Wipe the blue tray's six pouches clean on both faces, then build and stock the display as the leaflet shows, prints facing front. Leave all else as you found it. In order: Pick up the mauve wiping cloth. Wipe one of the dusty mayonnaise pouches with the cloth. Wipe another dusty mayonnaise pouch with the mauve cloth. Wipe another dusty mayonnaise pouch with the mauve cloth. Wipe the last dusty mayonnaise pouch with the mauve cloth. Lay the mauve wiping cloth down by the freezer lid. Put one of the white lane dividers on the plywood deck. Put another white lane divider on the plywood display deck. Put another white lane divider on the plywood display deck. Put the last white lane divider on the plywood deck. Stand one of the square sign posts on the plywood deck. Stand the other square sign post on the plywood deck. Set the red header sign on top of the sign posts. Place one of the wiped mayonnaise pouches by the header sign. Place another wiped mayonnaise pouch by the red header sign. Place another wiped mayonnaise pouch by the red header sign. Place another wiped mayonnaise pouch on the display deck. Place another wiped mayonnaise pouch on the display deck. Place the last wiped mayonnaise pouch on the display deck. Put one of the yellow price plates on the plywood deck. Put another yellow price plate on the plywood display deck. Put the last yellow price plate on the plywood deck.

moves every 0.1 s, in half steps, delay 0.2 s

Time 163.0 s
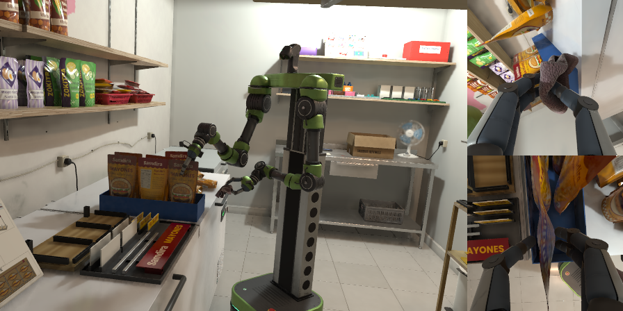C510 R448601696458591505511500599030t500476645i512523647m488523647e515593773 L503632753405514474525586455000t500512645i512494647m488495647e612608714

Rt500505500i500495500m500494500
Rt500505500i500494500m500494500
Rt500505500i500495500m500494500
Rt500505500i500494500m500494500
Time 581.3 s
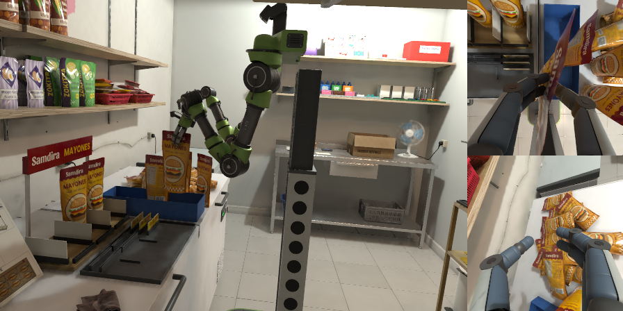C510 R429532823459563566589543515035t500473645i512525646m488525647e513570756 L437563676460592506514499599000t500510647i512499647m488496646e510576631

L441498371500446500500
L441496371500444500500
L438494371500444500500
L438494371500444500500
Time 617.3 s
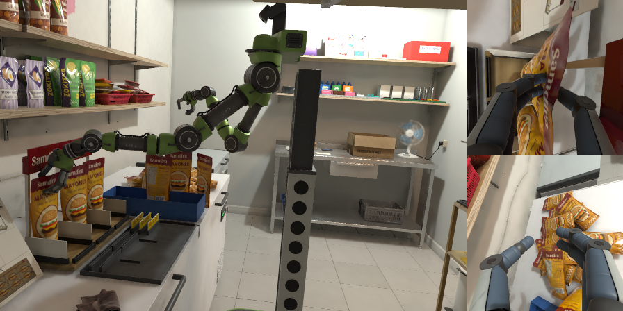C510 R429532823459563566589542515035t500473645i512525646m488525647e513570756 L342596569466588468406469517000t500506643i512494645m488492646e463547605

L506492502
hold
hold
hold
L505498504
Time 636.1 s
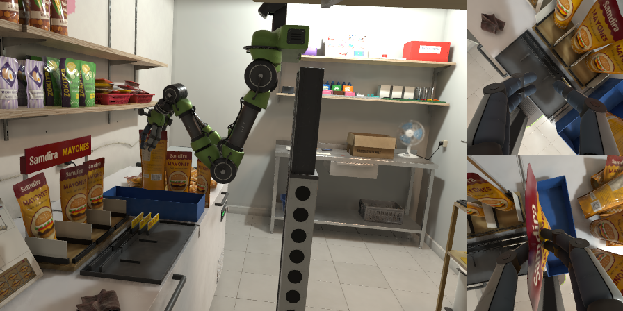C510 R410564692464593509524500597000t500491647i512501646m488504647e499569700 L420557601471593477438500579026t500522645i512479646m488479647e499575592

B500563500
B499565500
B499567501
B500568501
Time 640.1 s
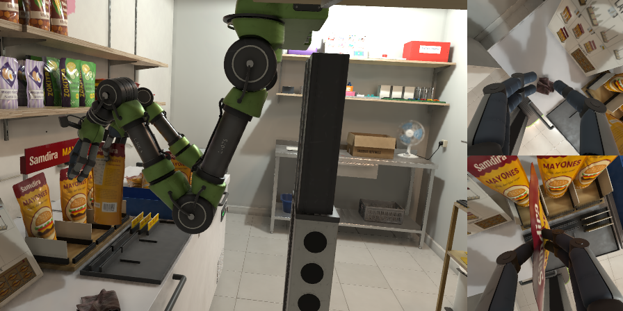C510 R396564579466593515541500591000t500491647i512502646m488504647e487570583 L405557479471593477438500579026t500522645i512479646m488479647e484575473

R516490604500558500500
R516492606500560500500
R516492606502560501500
R516492606502560501500
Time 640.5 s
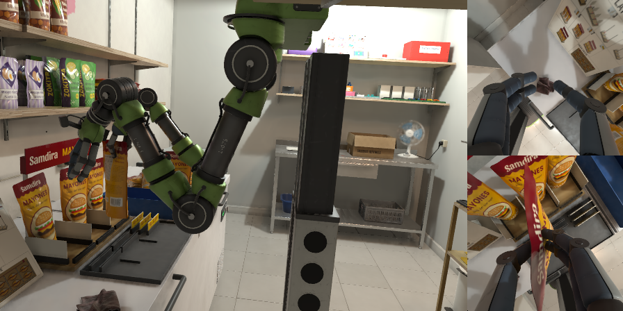C510 R398564598474593526570500572000t500491647i512501646m488504648e488571587 L405557479471593477438500579026t500522645i512479646m488479647e484575473

R515490608502560501500
R515490608502560501500
R516490606502560501500
R516492604500558500500
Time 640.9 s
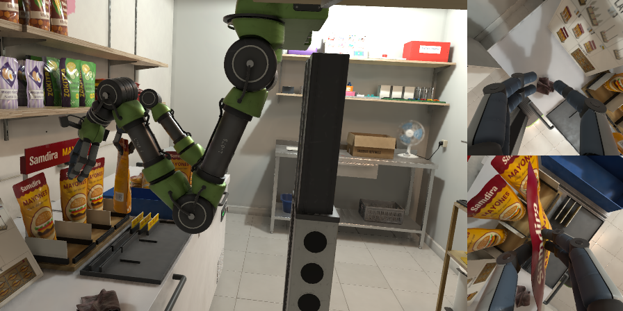C510 R400564614483593533588500547000t500491647i512501646m488504648e488570590 L405557479471593477438500579026t500522645i512479646m488479647e484575473

R515492595500554500500
R512492585502548501500
R510490573502540501500
R510490557502532501500
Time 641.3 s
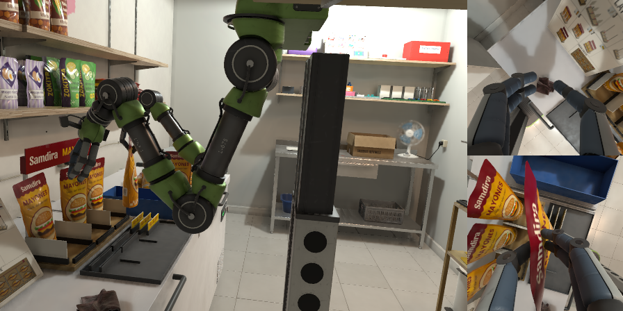C510 R402565632494593536599500516000t500491647i512501646m488504648e485568595 L405557479471593477438500579026t500522645i512479646m488479647e484575473

R509490546502526501500
R507490529502520501500
R506492518
R504490508500506500500
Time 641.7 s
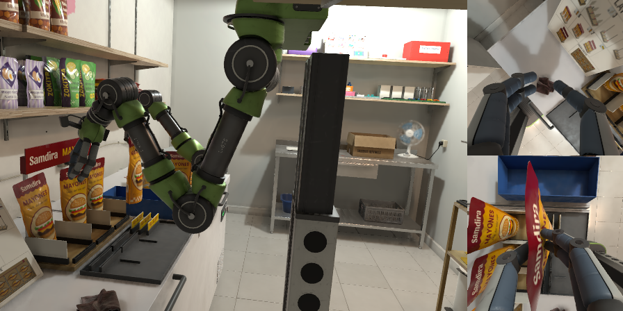C510 R404564642501593537600500497000t500491647i512501646m488504648e483567597 L405557479471593477438500579026t500522645i512479646m488479647e484575473

hold
hold
hold
R504490495500500503500
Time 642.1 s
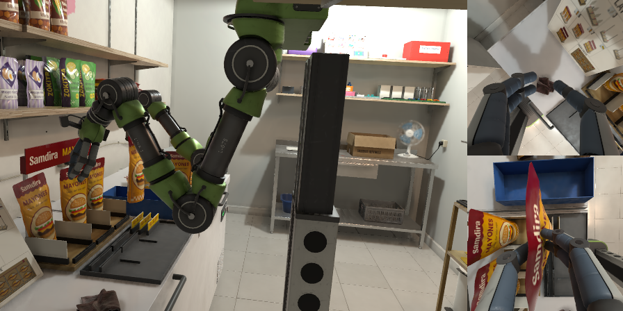C510 R404564645503593537600499493000t500491647i512501646m488504648e483567598 L405557479471593477438500579026t500522645i512479646m488479647e484575473

hold
hold
R497492497
R490494497
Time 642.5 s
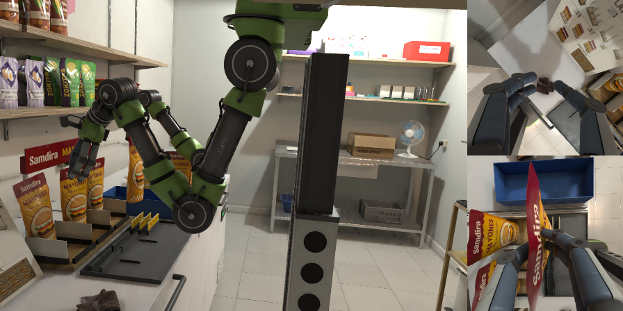C510 R404564645503593537600500493000t500491647i512501646m488504648e483567598 L405557479471593477438500579026t500522645i512479646m488479647e484575473

R476496498500502500500
R463496501
R448498504502504501500
R435500503
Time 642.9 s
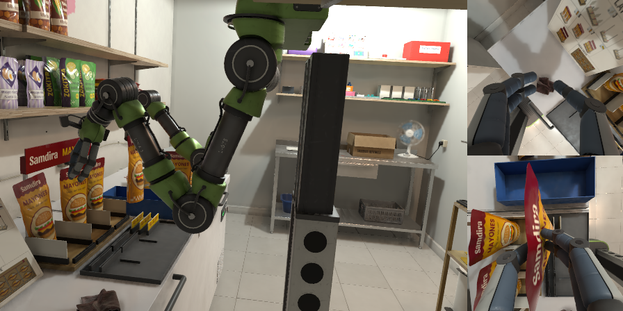C510 R401565645503593537600500493000t500491647i512501646m488504648e481565598 L405557479471593477438500579026t500522645i512479646m488479647e484575473

R424506505500504503500
R418512505
R420524506499504502500
R425532506
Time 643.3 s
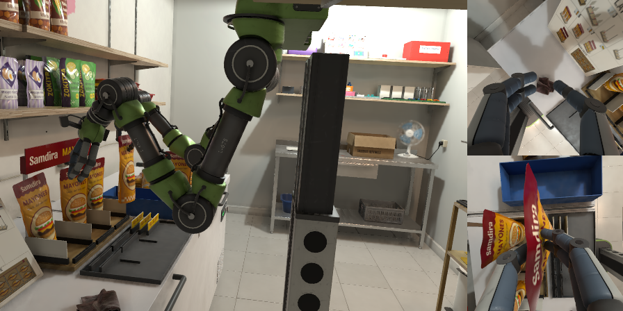C510 R390567646504593537600500490000t500491647i512501646m488504648e473560599 L405557479471593477438500579026t500522645i512479646m488479647e484575473

R439542504502504501500
R451546503
R466550500
R478548498500500503500
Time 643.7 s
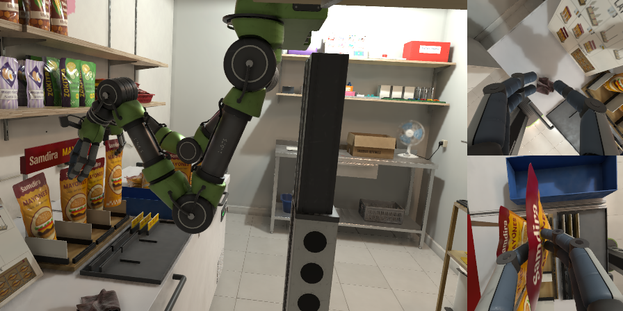C510 R377574648505593537599499488000t500491647i512501646m488504647e468556600 L405557479471593477438500579026t500522645i512479646m488479647e485575473

R490542497
R498534496
R503522497
R504516495
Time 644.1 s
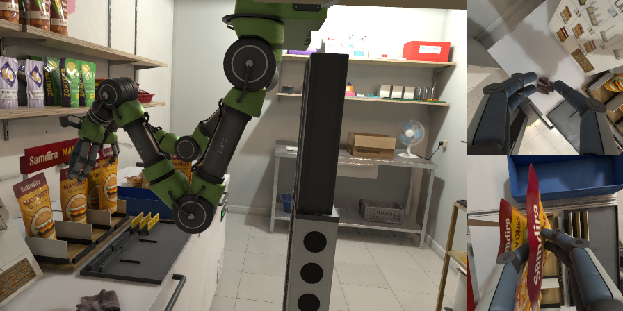C510 R373584648505593537599499488000t500491647i512501646m488504648e467556600 L405557479471593477438500579026t500522645i512479646m488479647e485575473

R503516497
R503520497
R503526497
R504526495
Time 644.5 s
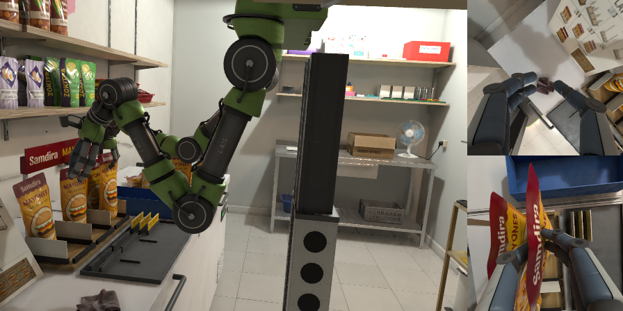C510 R373588648505593537599500488000t500491647i512501646m488504648e468557600 L405557479471593477438500579026t500522645i512479646m488479647e485575473

R504518495
hold
hold
hold
